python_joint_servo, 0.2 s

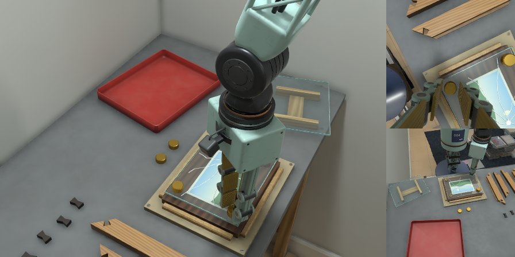R joints 4 39 124 0 18 120, 655 -42 78, 0 0 -100, 83 -56 0, 34. Torso joints 168. Camera 456 507 808, 35 -65 -68, -87 -49 2
arm.servo_j([0.068, 0.682, 2.157, 0.007, 0.307, 2.089])
arm.gripper.move(0.034)
torso.move(0.168)

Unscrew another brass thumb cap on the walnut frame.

arm.servo_j([0.069, 0.682, 2.157, 0.012, 0.305, 2.441])
